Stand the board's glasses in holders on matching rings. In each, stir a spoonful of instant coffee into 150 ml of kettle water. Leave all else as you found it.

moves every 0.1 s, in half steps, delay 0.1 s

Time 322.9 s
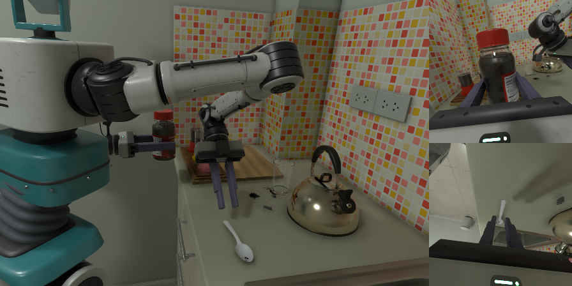C518 R512593408518574435596501527025e530505394 L468575483596500528528500404074e333582491

hold
hold
hold
hold
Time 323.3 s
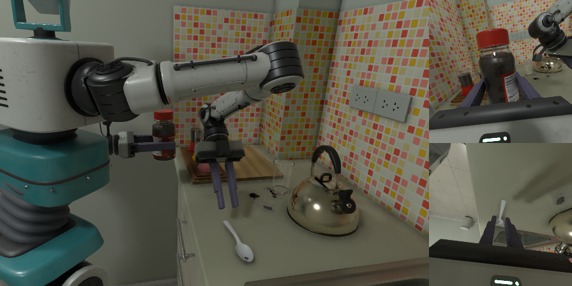C518 R512593408518574435596501527025e530505394 L468575483596500528528500404074e333582491

hold
hold
hold
hold
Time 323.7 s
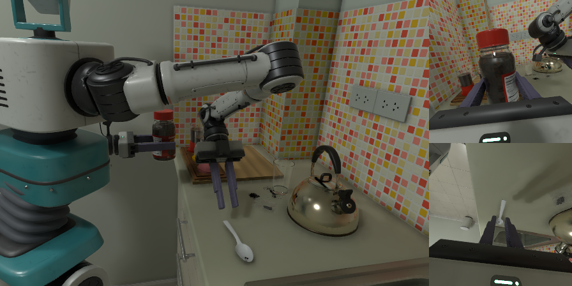C518 R512593408518574435596501527025e530505394 L468575483596500528528500404074e333582491

hold
hold
hold
hold
